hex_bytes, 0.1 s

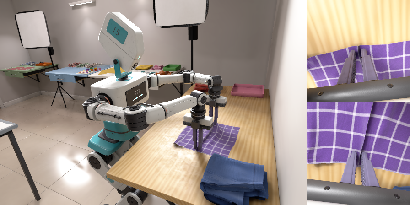R 173 576 789, 0 100 0, 85 0 -53, 12. L 317 576 1020, 0 100 -1, 85 -1 -53, 14. Base. Camera 1369, -3 38 92, 100 8 0

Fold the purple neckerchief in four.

800800800800800800E908077FA7F480C80F801E9C800800800
